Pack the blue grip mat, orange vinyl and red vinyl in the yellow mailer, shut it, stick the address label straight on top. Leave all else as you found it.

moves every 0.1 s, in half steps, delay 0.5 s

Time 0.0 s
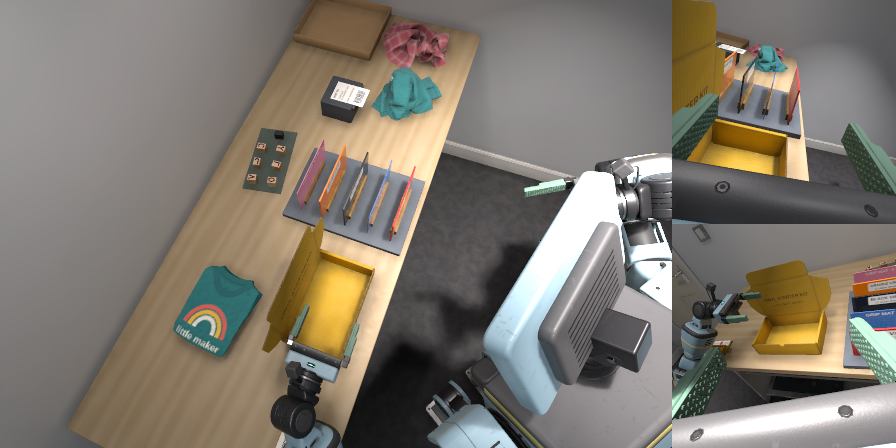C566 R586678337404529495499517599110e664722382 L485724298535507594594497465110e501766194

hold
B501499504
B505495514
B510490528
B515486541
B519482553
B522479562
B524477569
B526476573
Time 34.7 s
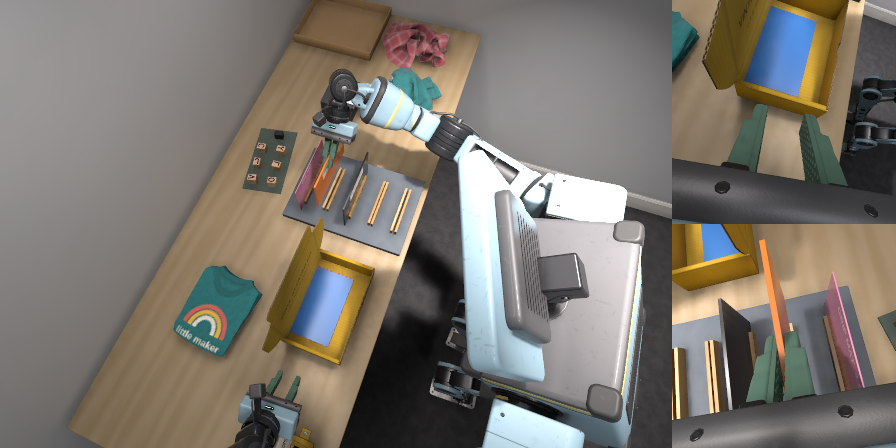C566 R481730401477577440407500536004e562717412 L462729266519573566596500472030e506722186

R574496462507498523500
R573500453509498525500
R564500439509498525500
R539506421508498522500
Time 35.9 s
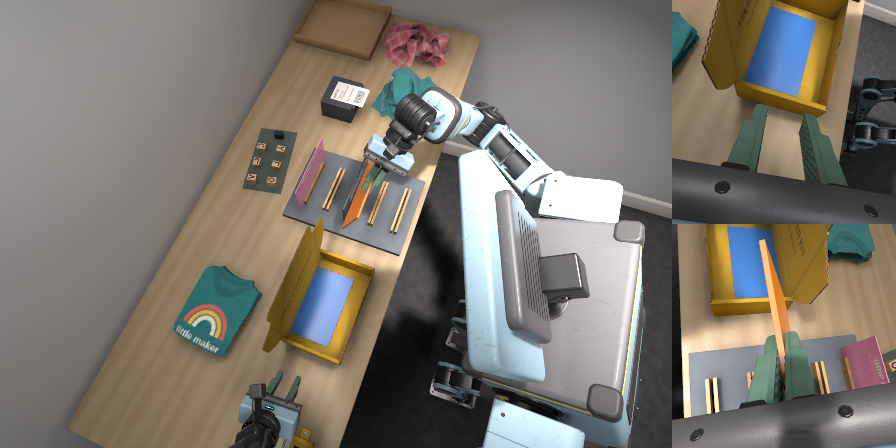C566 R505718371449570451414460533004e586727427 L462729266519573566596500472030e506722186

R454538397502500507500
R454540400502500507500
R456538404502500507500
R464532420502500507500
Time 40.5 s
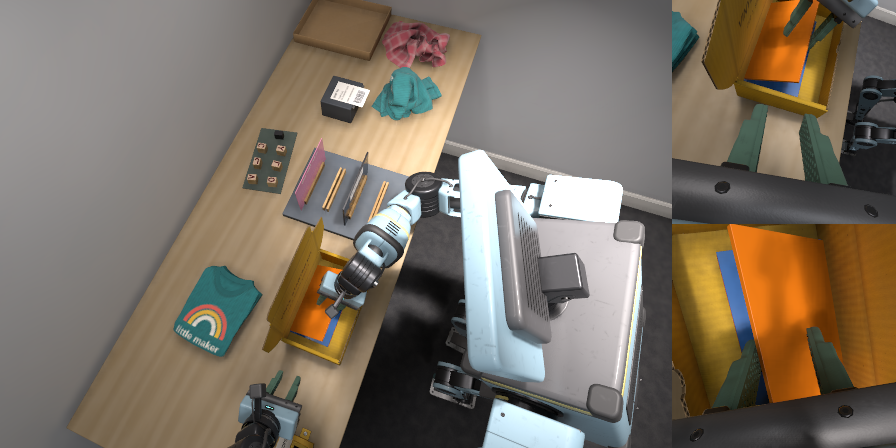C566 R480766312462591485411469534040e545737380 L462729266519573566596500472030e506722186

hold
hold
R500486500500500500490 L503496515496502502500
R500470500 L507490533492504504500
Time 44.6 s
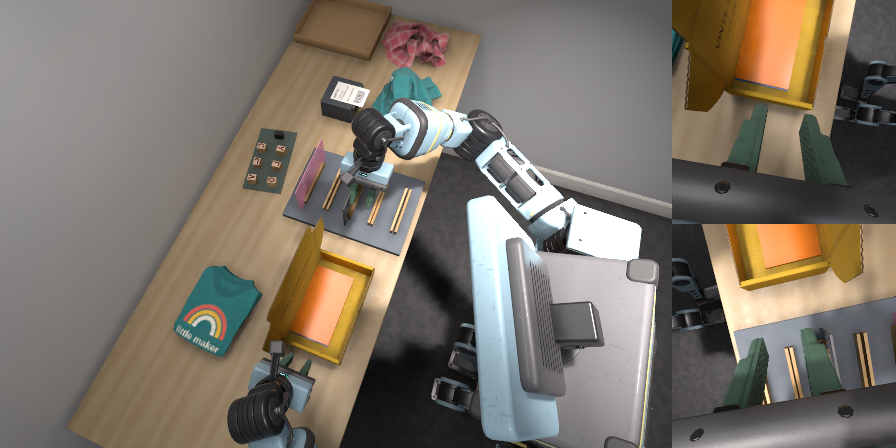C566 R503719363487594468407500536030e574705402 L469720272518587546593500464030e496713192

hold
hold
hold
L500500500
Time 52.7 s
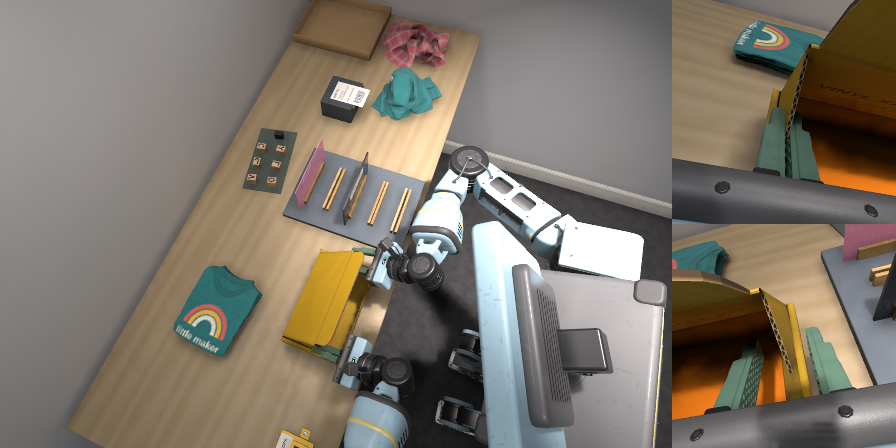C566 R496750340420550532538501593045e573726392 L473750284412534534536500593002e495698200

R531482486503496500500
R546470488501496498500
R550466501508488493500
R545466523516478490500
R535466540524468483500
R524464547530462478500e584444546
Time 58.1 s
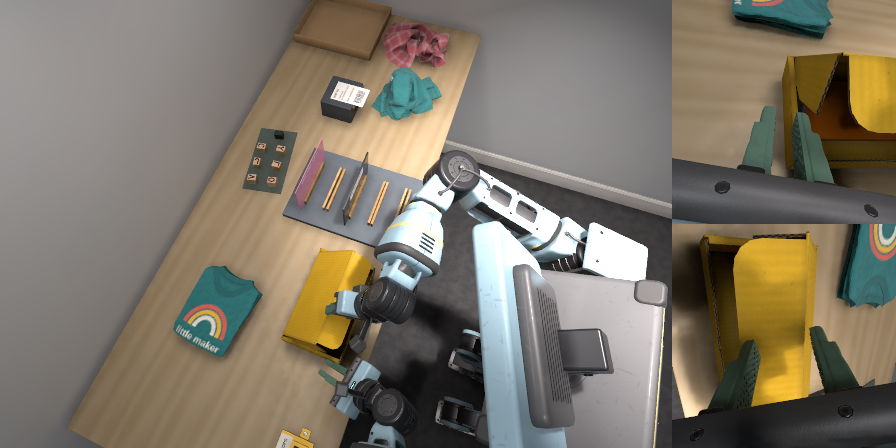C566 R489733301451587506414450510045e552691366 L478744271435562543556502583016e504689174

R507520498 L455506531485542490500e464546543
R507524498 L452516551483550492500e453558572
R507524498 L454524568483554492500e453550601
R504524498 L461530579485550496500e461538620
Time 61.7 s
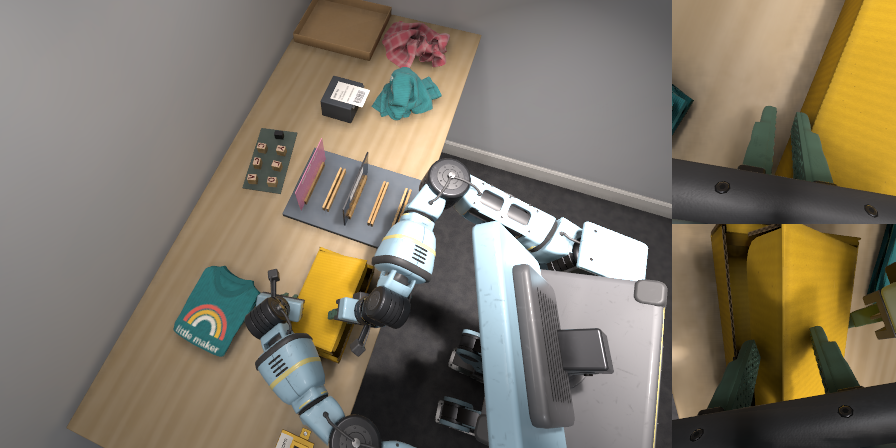C566 R489751301451587505414451510046e550700367 L454766319508590543598501480015e498711235

R501528506502500501497
R501528506502502501508
R501524506
R501518506
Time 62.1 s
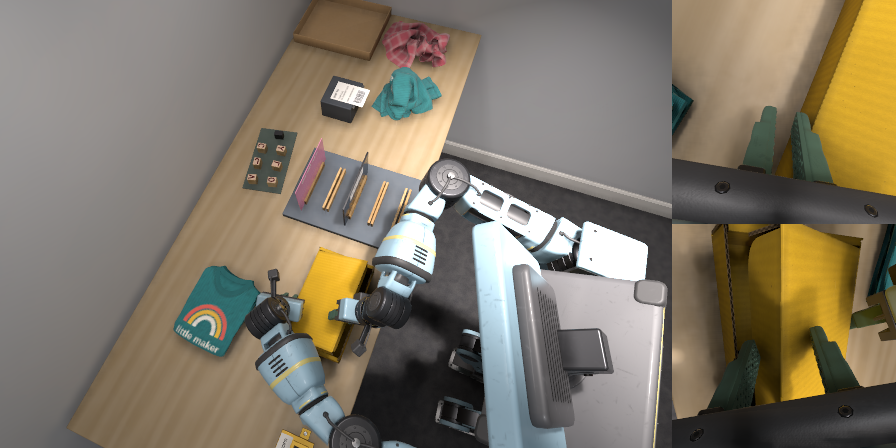C566 R489752301450587505414450510046e551701368 L454766319508590543598501480015e498711235

R498512506
hold
hold
hold
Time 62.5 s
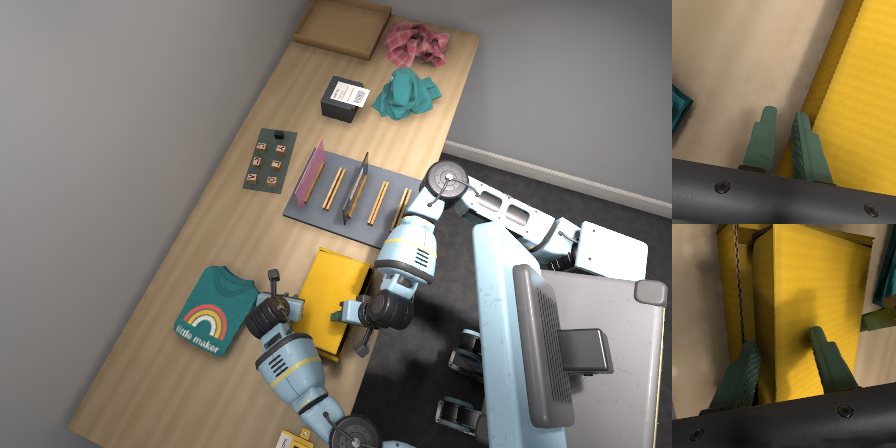C566 R490757301449586505415448510045e551703368 L454766319508590543598501480015e498711235

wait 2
R502504504502500497519
R508502503 L504502501
R514500498 L497490498
R519500495501500498500 L490474490
R519506492501500498500 L489454476504500501500
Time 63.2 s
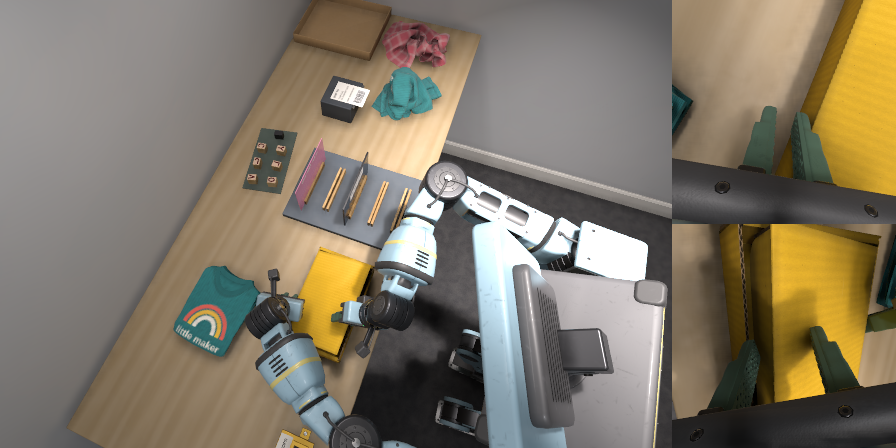C566 R490758301449586505415448510046e550704368 L454766319508590543598501480015e498711235

R515516494 L491442460508498499500
R509528495500500497500 L502434443512496497500
R508534496500500497500 L518434432518494496500e483464377
R505536497 L531436425524494496500e492470359
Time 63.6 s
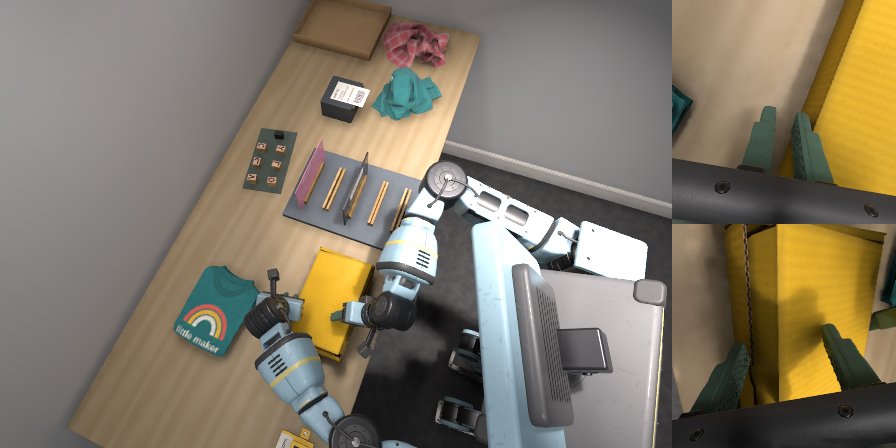C566 R493758301450586506414450509065e551704368 L454765319509590543598500480016e498711235

R504532498 L538440420525494494500
R504526498 L537444425522496495500
R501520498 L532450434519496495500
R501512498 L524464450515496497500
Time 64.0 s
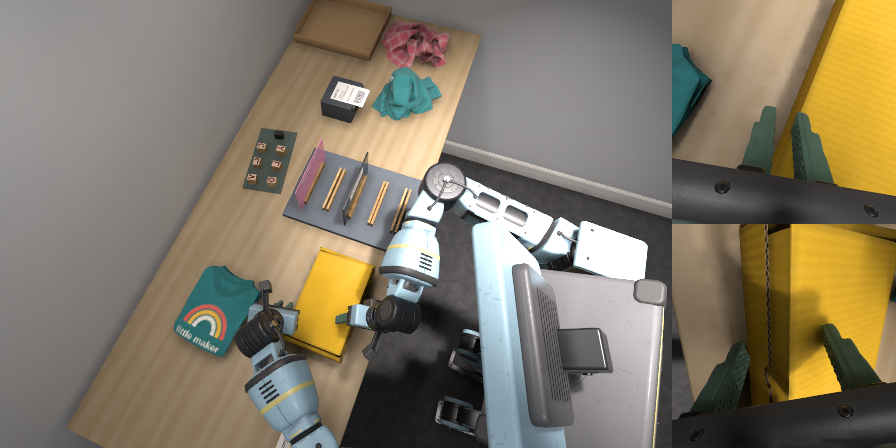C566 R495762300451587506414450510065e550705368 L454752309508587549598501482016e495705223

L515476468510498497500
L506490487505500497500
L501498496
L500502500500500500500
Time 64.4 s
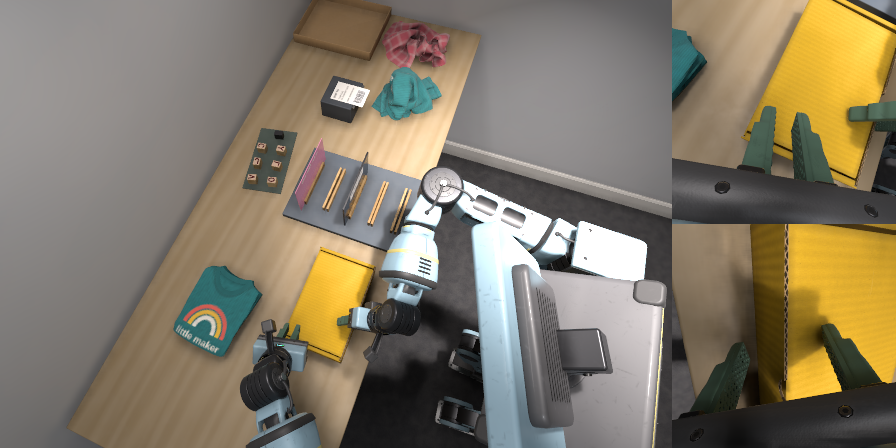C566 R496767300450587507414450510065e550709368 L461740293508577564599501487016e495701194

hold
hold
R501510498
hold
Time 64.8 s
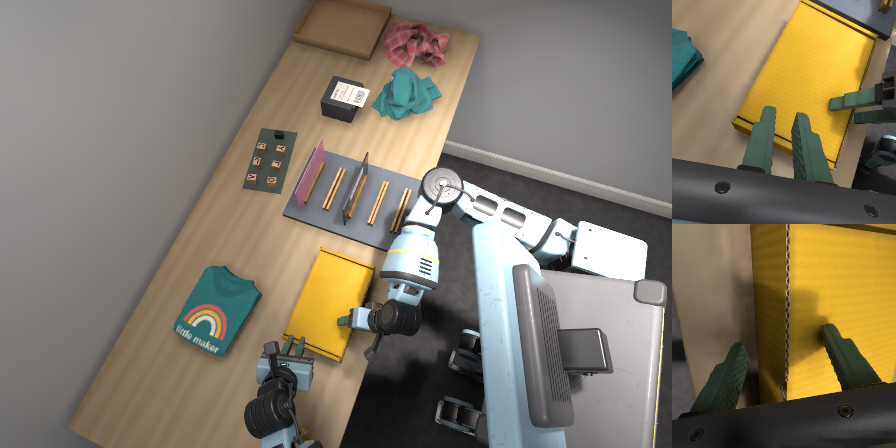C566 R496767300450586507414449510065e550709368 L464735287508572569599500488016e498701182

L497500500
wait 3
R501496498e500488497
R500480500
R499450502
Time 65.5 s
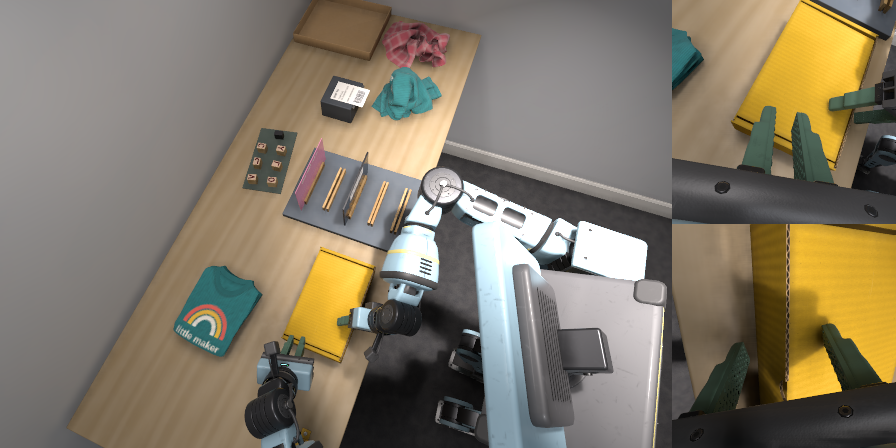C566 R496767300449586507415449510065e550709368 L464735287508572569599500488016e498701182

R500430510 L500502500
R504432531502502501500
R505448558503504502500
R508468586503506502500
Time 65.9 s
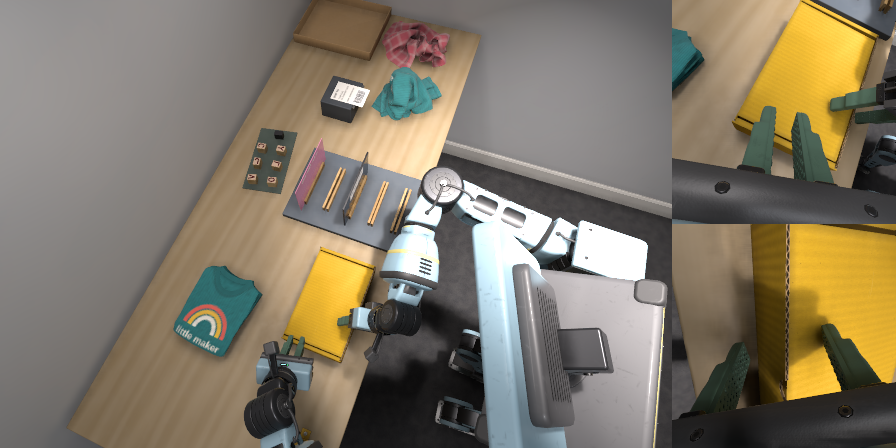C566 R496767300450587507414450509065e550709368 L464735287508572569599500488016e498701182

R512484607505508504500
R516494618503508505500e571496574
R515494619503508505500
R515492619506508505500
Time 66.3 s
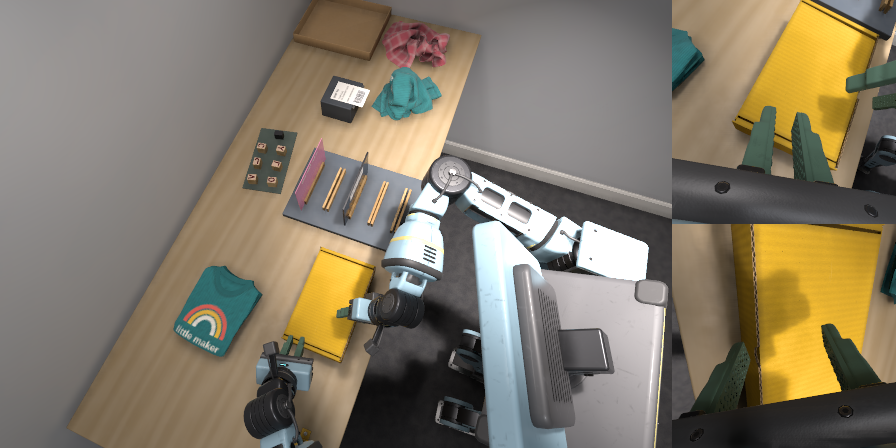C566 R496754304450586508414450510065e552701370 L464735287508572569599500488016e498701182

R515494619506508505500
R515496619505508504500
R515496619505508504500e585508547
R515494619505508507500e584506539
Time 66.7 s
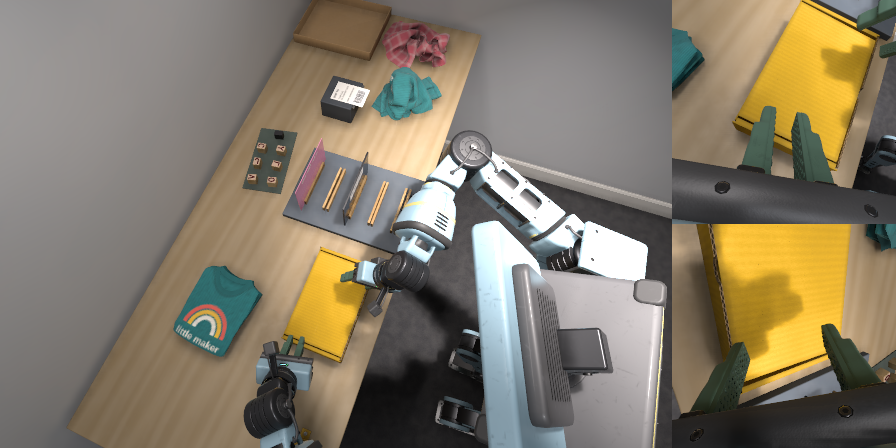C566 R499750327448584512416447513065e564699385 L464736287508572569599500488016e498701182

R515494619505508507500e584508533
R515496619505508504500
R515494619505508504500
R515492619506508505500
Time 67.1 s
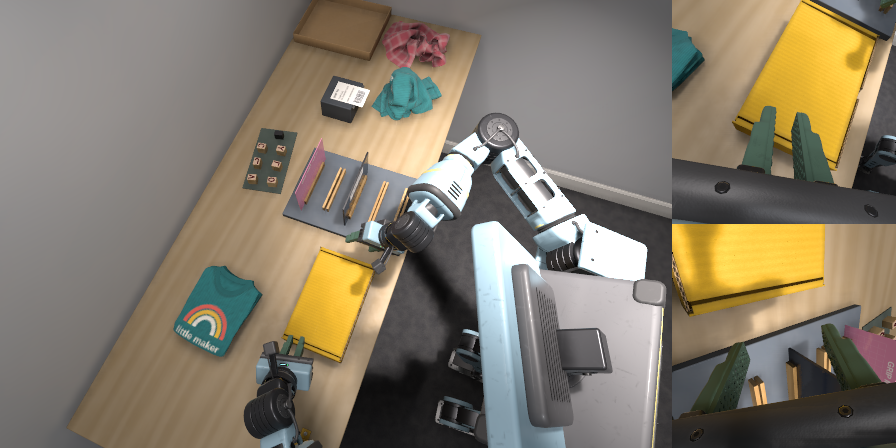C566 R502749353446582519419443516065e582701398 L464735287508572569599500488016e498701182

R515494622506508505500
R515494619503506505500e555508505
R515494619503508505500e549506506
R515494619505508507500e539506503
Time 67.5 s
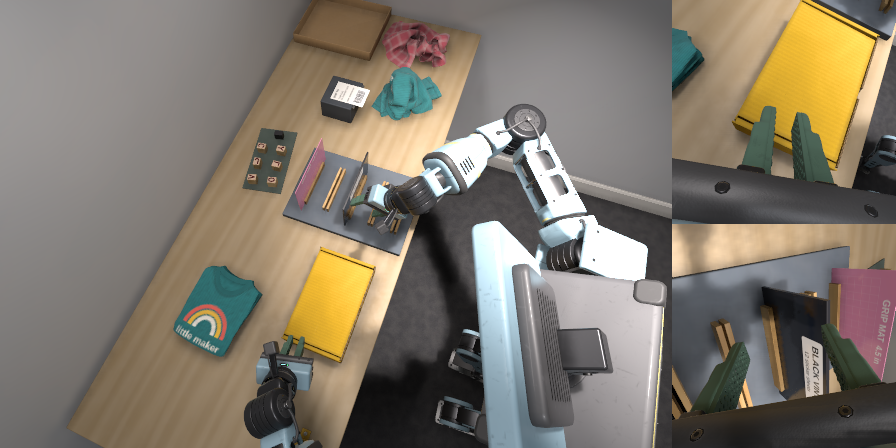C566 R505747379444579525423439518065e600703406 L464735287508572569599500488016e498701182

R515496619506508505500
R515494619506508505500
R515494619503508505500
R517494620503508505500
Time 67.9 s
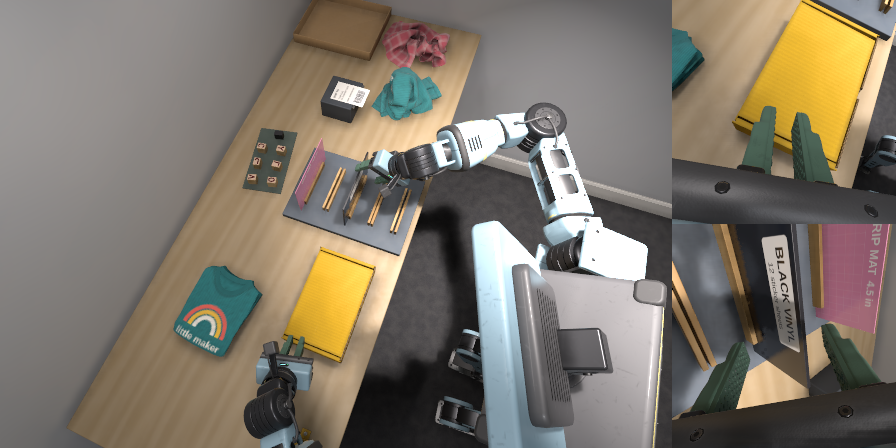C566 R509746406442576530426436520065e614706408 L464735287508572569599500488016e498701182

R515494619506508505500
R514494618506508505500e492498501
R510498613506508505500e479496501
R497510600505506504500
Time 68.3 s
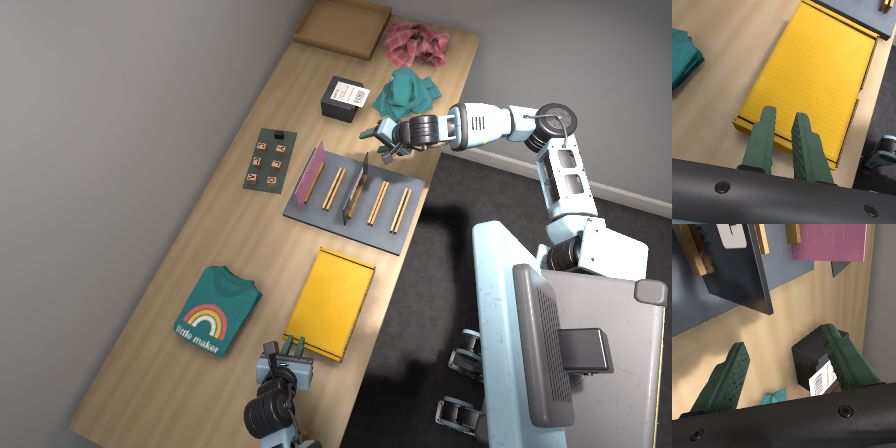C566 R512745432441572537430432522065e621708409 L464735287508572569599500488016e498701182

R484524582503504502500
R476526553
R478524528
R487514510
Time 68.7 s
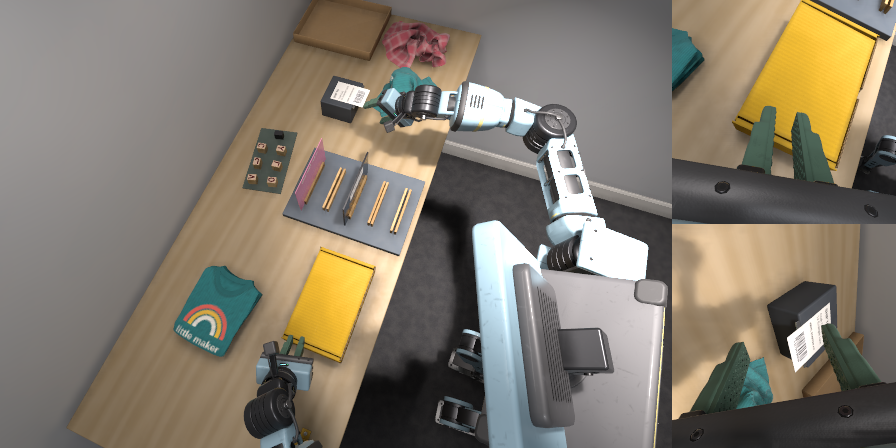C566 R515744458441569542434429524065e621709409 L464735287508572569599500488016e498701182

hold
R498502499
hold
hold
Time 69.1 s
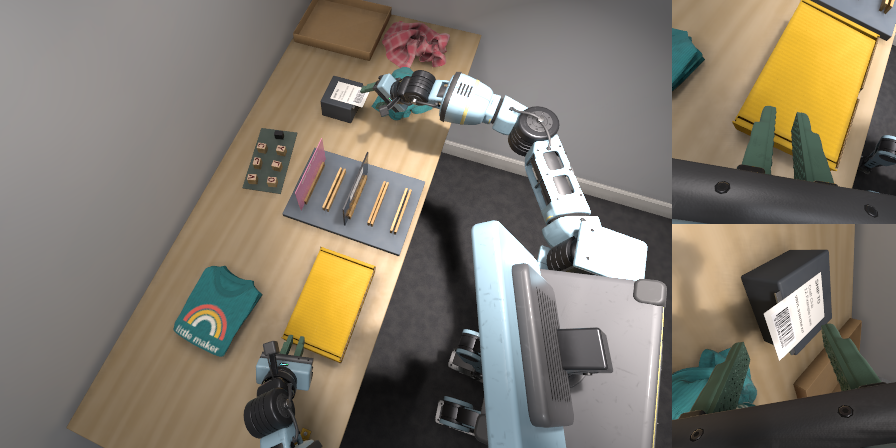C566 R512748473441567545436427524065e611710408 L464735287508572569599500488016e498701182

R495506503
R489510507499500502500
R483518515
R478524521500502503500
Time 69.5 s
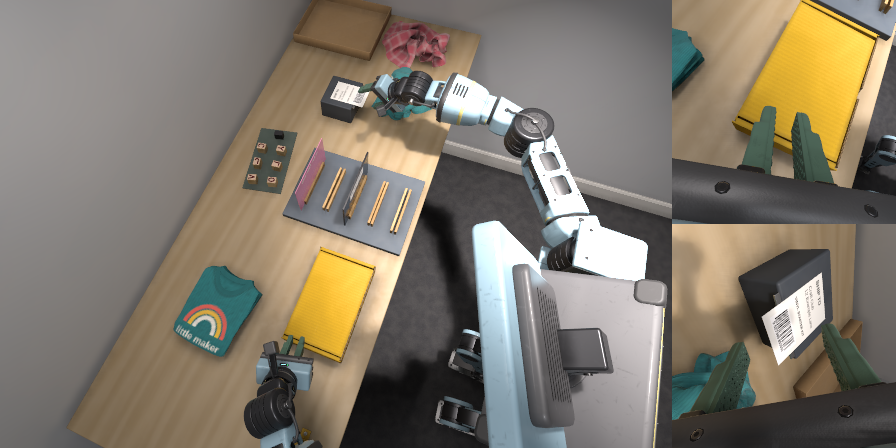C566 R511749474441567545436427524065e609710408 L464735287508572569599500488016e498701182

R473528522
R474526523500500503500
R481520518
R488514511
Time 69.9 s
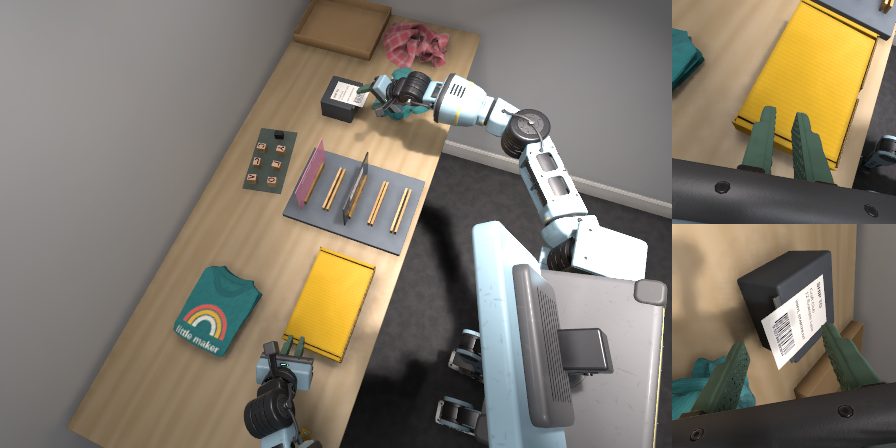C566 R509751475441567545436427524065e607711408 L464735287508572569599500488016e498701182

R493506505
hold
hold
hold
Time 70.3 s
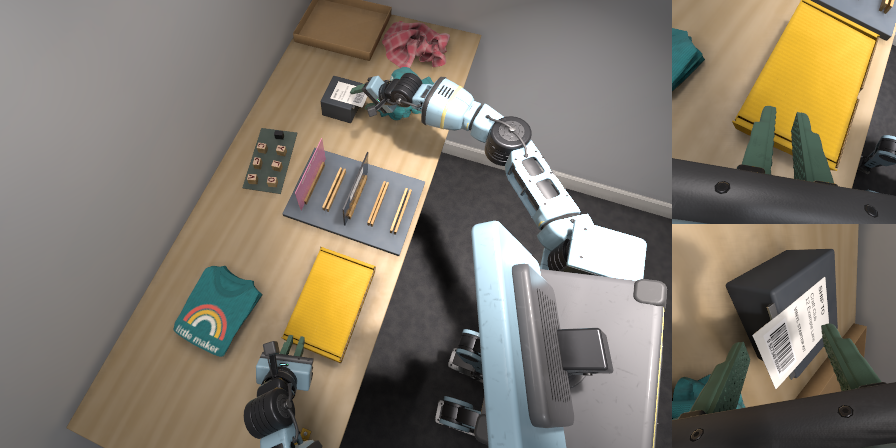C566 R504757480440566545438426525065e597715405 L464735287508572569599500488016e498701182

R500498500502500501460
R500498500502500501460
R500500500500500500460
R500500500498500499460
R497500500500500500470
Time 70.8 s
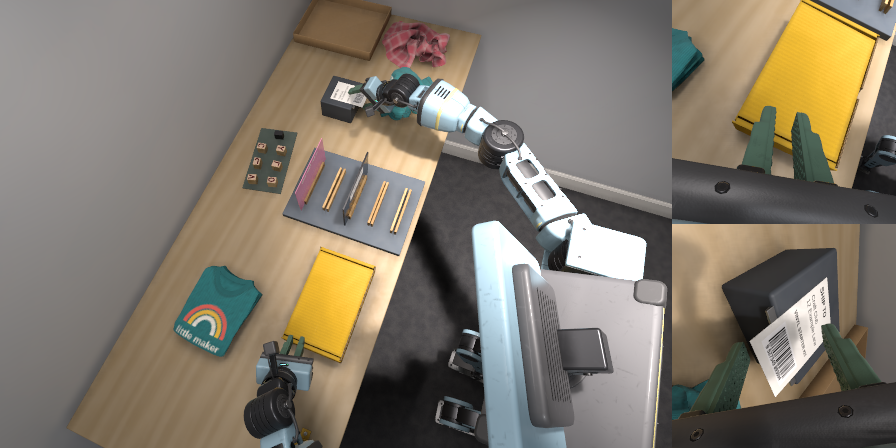C566 R503758481440566545438426525065e593716404 L464735287508572569599500488016e498701182

hold
hold
hold
R497508500
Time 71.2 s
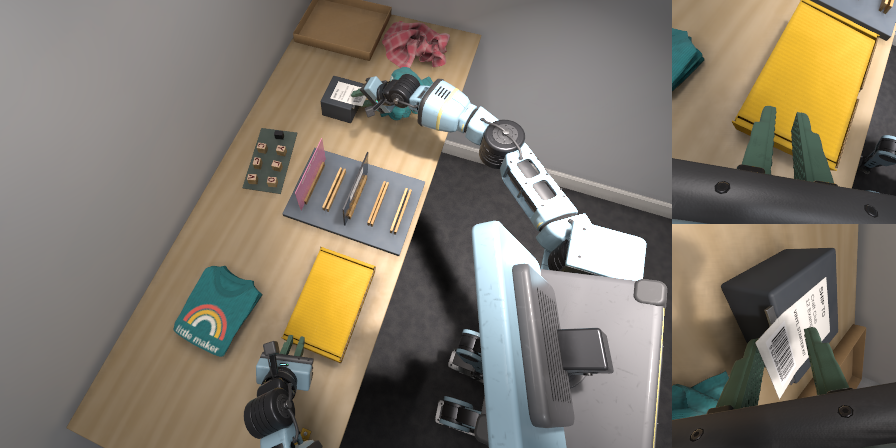C566 R503758481440565546438426524030e593716404 L464735287508572569599500488016e498701182

R500504500
R504492498
R509474495
R520452491
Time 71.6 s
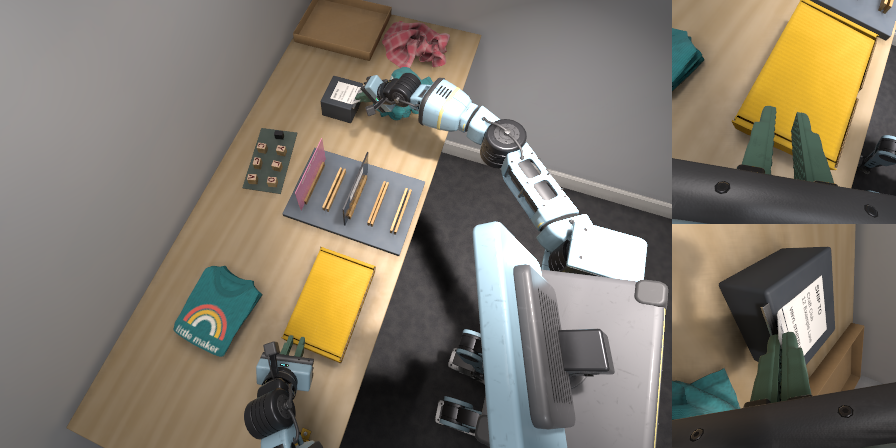C566 R503756481439565546438425524000e594716404 L464735287508572569599500488016e498701182

R528434487
R536416487
R540402485
R542396480e553458504
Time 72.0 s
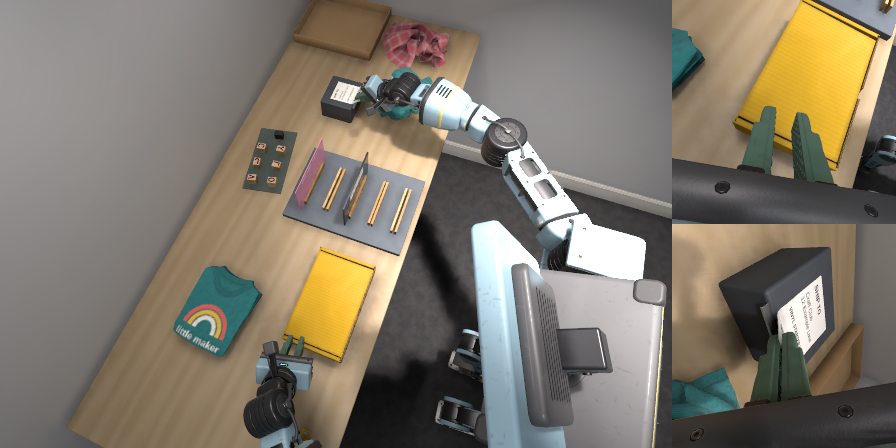C566 R503755481439565546438425524000e594715405 L464735287508572569599500488016e498701182

R537398473
R525416459
R507444437500502500500
R489470414
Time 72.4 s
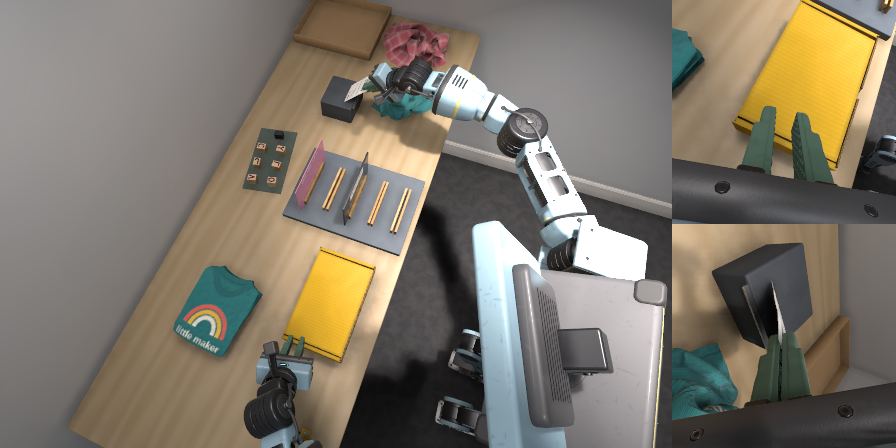C566 R510740478440565546438426524000e604709407 L464735287508572569599500488016e498701182

R474488395
R467498387
R465502383
R465502383e487488497
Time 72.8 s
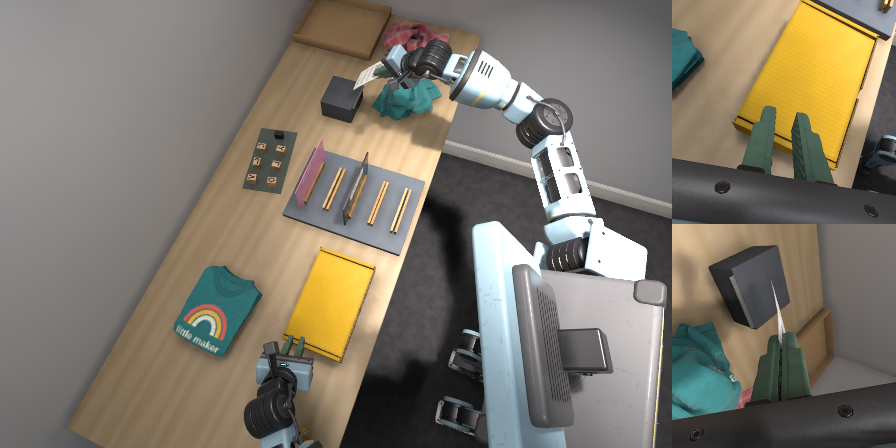C566 R517720470439565546438425524000e614702408 L464735287508572569599500488016e498701182

R465502383e475482496
R465500383
R467502384
R465500386500498500500
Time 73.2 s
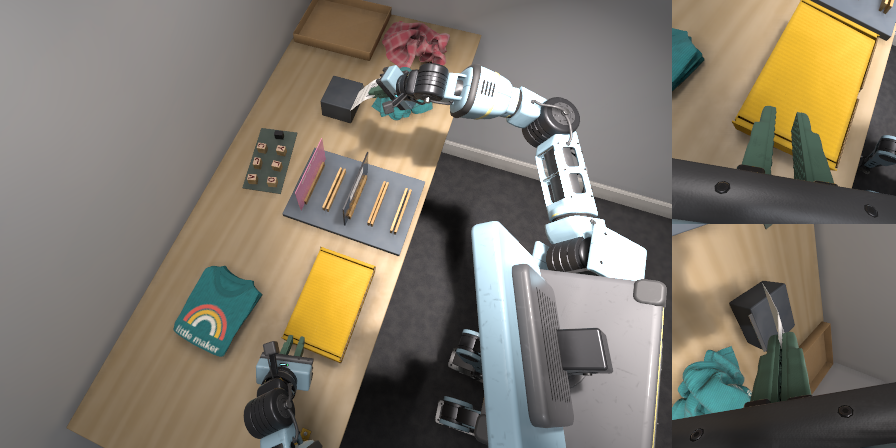C566 R512717448440565546438425524000e618701408 L464735287508572569599500488016e498701182

R465502386e443478485
R465500383500500500500e437472480
R467500384e432476477
R467502384500500500500e427476470
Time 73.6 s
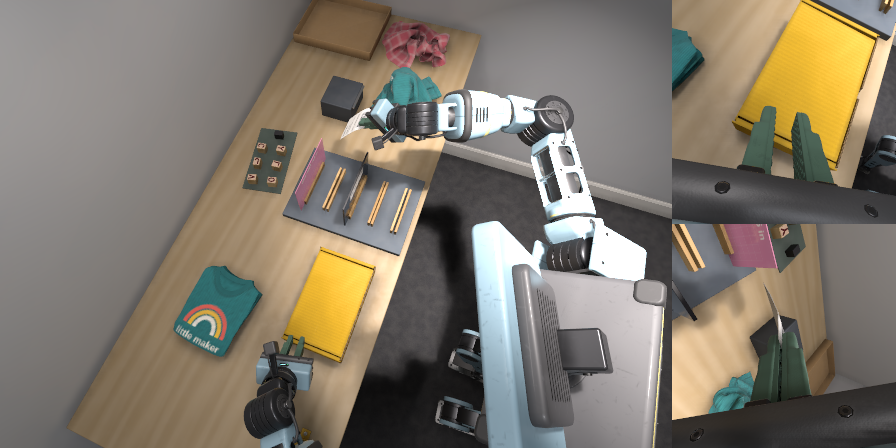C566 R504717422440565546438426525000e613698407 L464735287508572569599500488016e498701182

R467502384e423478465
R468506385e424480460
R472512384e422482453
R478520386e425488450
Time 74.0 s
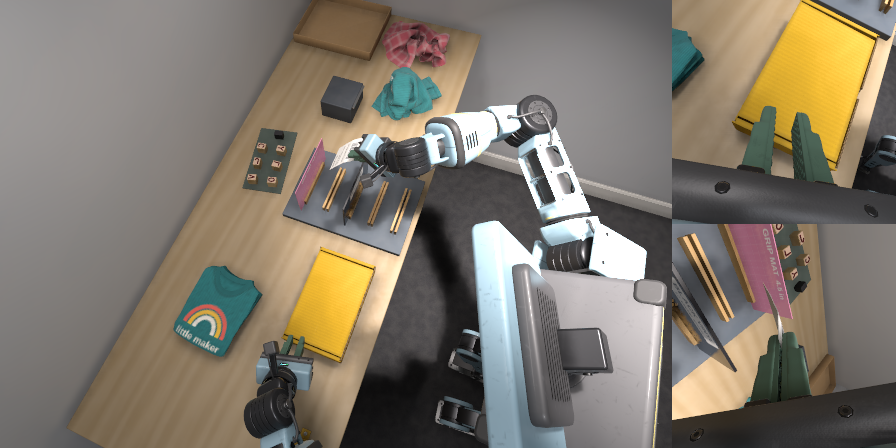C566 R497717397440565546438425524000e601694404 L464735287508572569599500488016e498701182

R481528385e425494446
R483534387e426496439
R485534386
R485534386
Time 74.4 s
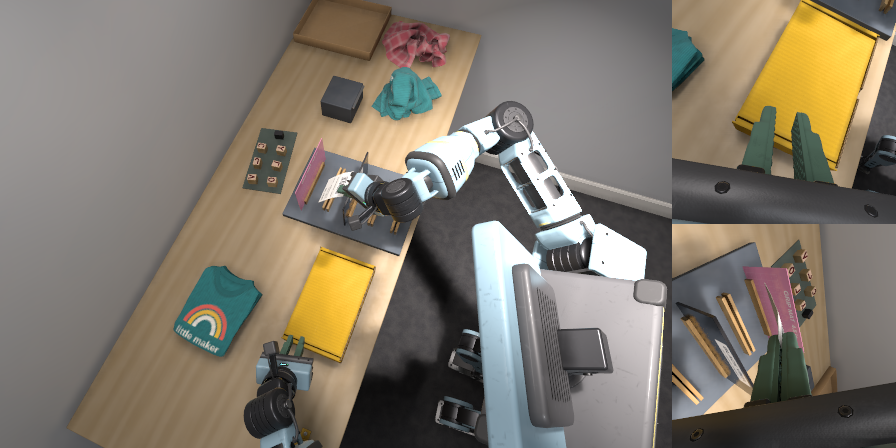C566 R490719372440565546438426524000e585689397 L464735287508572569599500488016e498701182

R485534386
R487534388
R486532395
R488526412
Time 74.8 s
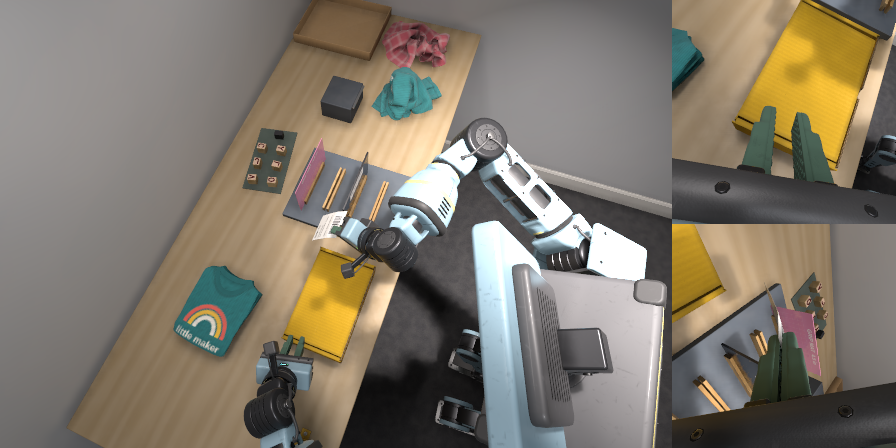C566 R486725347440565546438426524000e568687385 L464735287508572569599500488016e498701182

R491518437
R496510466
R500504487
R500502497
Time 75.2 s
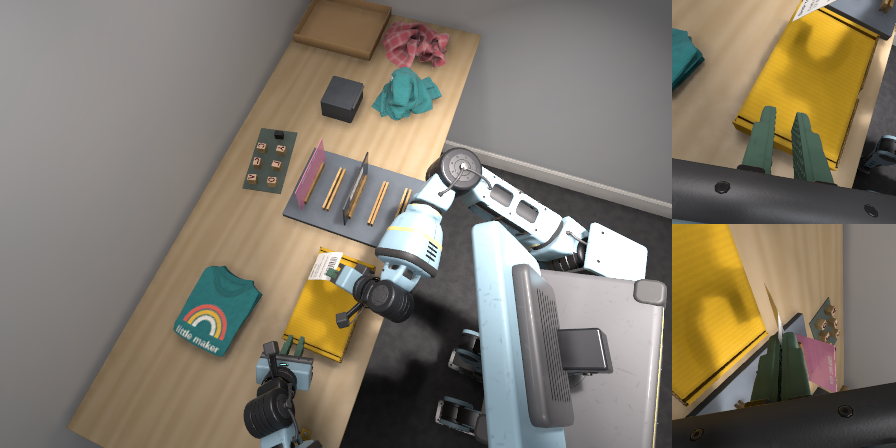C566 R484732322440566546437426524000e553689368 L464735287508572569599500488016e498701182

hold
hold
R500512500502498501500 L500500500500500500514
R501524498 L500502503
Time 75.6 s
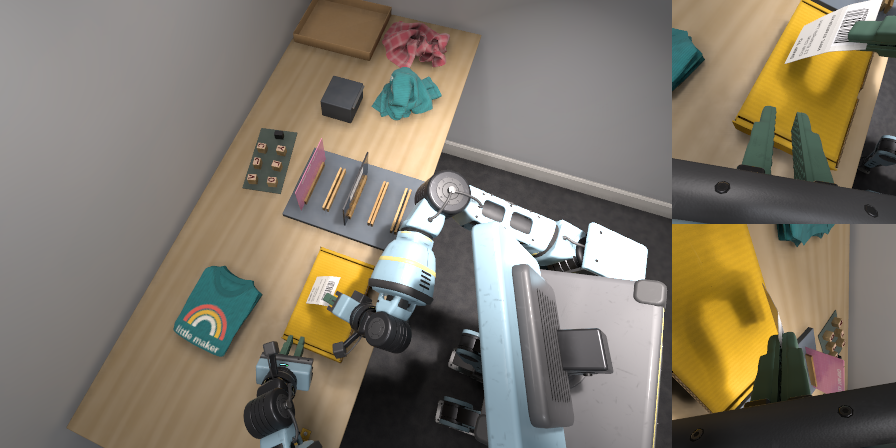C566 R482736311440566546437426524000e547692355 L464735287508572569599500488016e498701182

R502538497 L500508513500506500500
R504546495 L503518528499512502500
R507548495 L506534551499520502500
R509542495 L507548569499526502500
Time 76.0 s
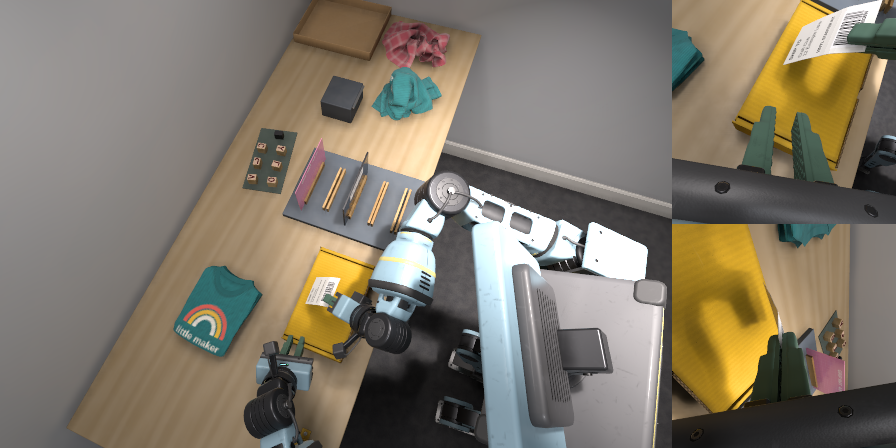C566 R482736310440565546438426524000e546692355 L464735287508572569599500488016e498701182

R511538496 L506554579498530503500
R514538496e495514496 L509554579498530503500
R517538495 L515552568499524502500
R518536494 L521548555499516502500
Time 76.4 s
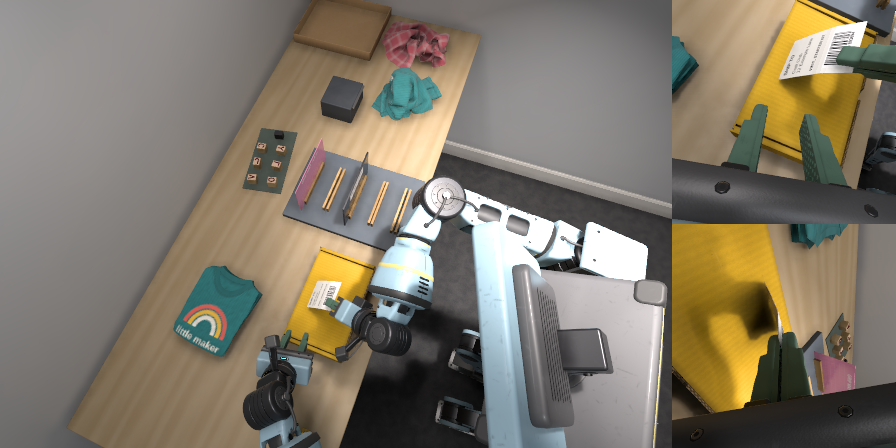C566 R483745310440565546438425523000e545696355 L464738291512572568598501482030e497702186

R512530494 L523542539499508502500e502514540
R508520496 L524538527e501510521
R504510498 L519528518
L514520511
